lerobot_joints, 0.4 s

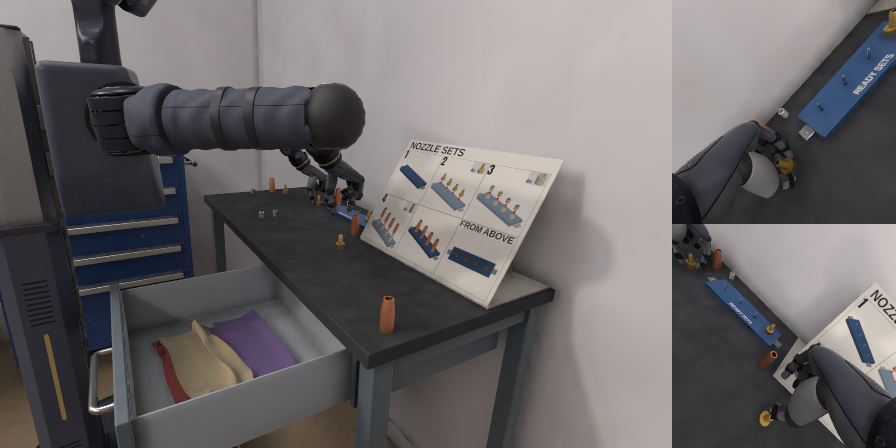R joints 95 48 -101 117 55 -67 71, 536 -147 895, 0 0 -100, 99 14 0, 23, tips 15 20 125, 15 73 125, 7 44 74, -10 40 66, -22 40 59. L joints 92 39 -113 76 79 -36 30, 684 223 815, 0 0 -100, -96 30 0, 16, tips 15 -29 124, 24 -60 125, 6 -61 125, -10 -40 62, -21 -40 56. Torso joints 611. Base. Camera 4 -938 1147, 52 80 -30, 84 -54 3
{"right_j1.pos": 95.3, "right_j2.pos": 47.8, "right_j3.pos": -100.6, "right_j4.pos": 117.3, "right_j5.pos": 54.9, "right_j6.pos": -66.8, "right_j7.pos": 70.7, "right_grip.pos": 24, "right_thumb_x.pos": 14.8, "right_thumb_y.pos": 20.3, "right_thumb_z.pos": 124.7, "right_index_x.pos": 15.0, "right_index_y.pos": 73.2, "right_index_z.pos": 124.9, "right_middle_x.pos": 6.5, "right_middle_y.pos": 43.7, "right_middle_z.pos": 73.8, "right_ring_x.pos": -9.6, "right_ring_y.pos": 39.9, "right_ring_z.pos": 66.1, "right_little_x.pos": -21.6, "right_little_y.pos": 39.5, "right_little_z.pos": 59.3, "left_j1.pos": 92.2, "left_j2.pos": 39.1, "left_j3.pos": -112.8, "left_j4.pos": 75.7, "left_j5.pos": 78.6, "left_j6.pos": -35.6, "left_j7.pos": 29.7, "left_grip.pos": 17, "left_thumb_x.pos": 15.2, "left_thumb_y.pos": -29.5, "left_thumb_z.pos": 124.4, "left_index_x.pos": 24.1, "left_index_y.pos": -60.3, "left_index_z.pos": 125.3, "left_middle_x.pos": 6.2, "left_middle_y.pos": -61.0, "left_middle_z.pos": 125.1, "left_ring_x.pos": -9.9, "left_ring_y.pos": -40.0, "left_ring_z.pos": 61.8, "left_little_x.pos": -21.0, "left_little_y.pos": -40.0, "left_little_z.pos": 56.0, "t1.pos": 611.4, "forward.pos": 0.0, "left.pos": 0.0, "turn_left.pos": 0.0}

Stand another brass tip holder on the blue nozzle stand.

{"right_j1.pos": 94.0, "right_j2.pos": 55.4, "right_j3.pos": -101.4, "right_j4.pos": 122.0, "right_j5.pos": 53.8, "right_j6.pos": -63.0, "right_j7.pos": 65.6, "right_grip.pos": 24, "right_thumb_x.pos": 14.8, "right_thumb_y.pos": 19.7, "right_thumb_z.pos": 124.9, "right_index_x.pos": 14.9, "right_index_y.pos": 73.0, "right_index_z.pos": 124.9, "right_middle_x.pos": 6.5, "right_middle_y.pos": 44.0, "right_middle_z.pos": 74.4, "right_ring_x.pos": -9.6, "right_ring_y.pos": 39.8, "right_ring_z.pos": 66.1, "right_little_x.pos": -21.5, "right_little_y.pos": 39.4, "right_little_z.pos": 59.1, "left_j1.pos": 92.2, "left_j2.pos": 39.1, "left_j3.pos": -112.8, "left_j4.pos": 75.6, "left_j5.pos": 78.5, "left_j6.pos": -35.5, "left_j7.pos": 29.7, "left_grip.pos": 1, "left_thumb_x.pos": 17.0, "left_thumb_y.pos": -44.7, "left_thumb_z.pos": 120.2, "left_index_x.pos": 22.8, "left_index_y.pos": -52.6, "left_index_z.pos": 123.2, "left_middle_x.pos": 5.5, "left_middle_y.pos": -54.1, "left_middle_z.pos": 122.3, "left_ring_x.pos": -9.8, "left_ring_y.pos": -40.6, "left_ring_z.pos": 57.7, "left_little_x.pos": -20.9, "left_little_y.pos": -40.3, "left_little_z.pos": 53.0, "t1.pos": 611.5, "forward.pos": 0.0, "left.pos": 0.0, "turn_left.pos": 0.0}
